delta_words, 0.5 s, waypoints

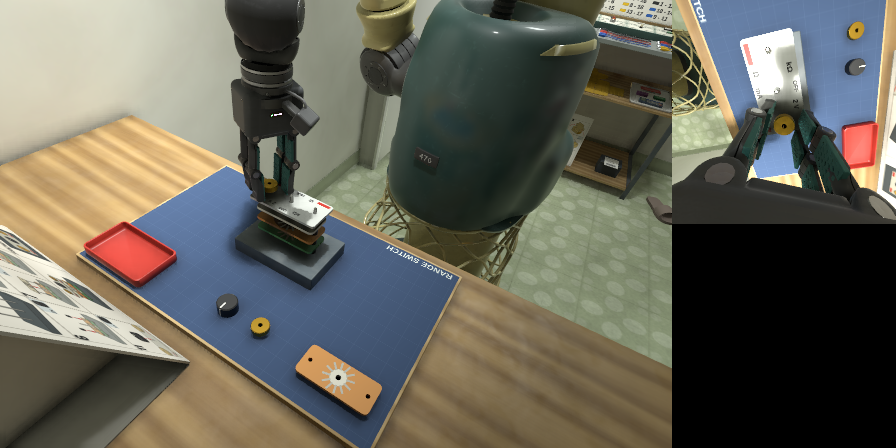R -66 352 498, 0 100 0, -86 0 -50, 33. Camera 1291, 6 65 76, 100 -10 0

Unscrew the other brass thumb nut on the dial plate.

R right 0 cw 29 close 33
